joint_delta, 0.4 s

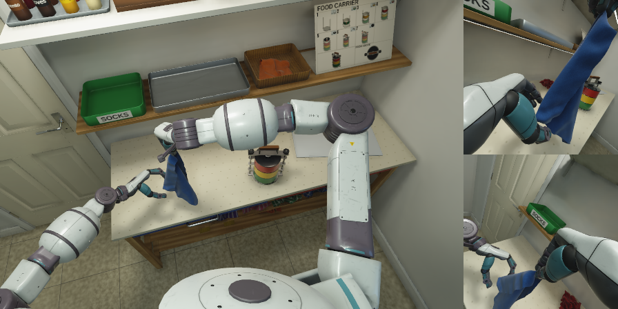R joints 125 28 -100 110 65 -61 68, 687 101 1240, 12 5 -99, 90 42 13, 0, tips 18 47 155, 27 59 153, 6 60 153. L joints 79 61 -85 96 141 -26 -21, 696 180 983, -16 -74 -66, -92 35 -17, 62, tips 21 -17 153, 29 -99 155, 6 -99 155. Torso joints 530. Base. Camera 49 21 2036, 56 -14 -81, -27 -96 -2

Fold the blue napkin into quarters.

R500500500500500500500501t506534487i502485493m501493496 L498497499502496506502501t500500500i500499500 B500500500
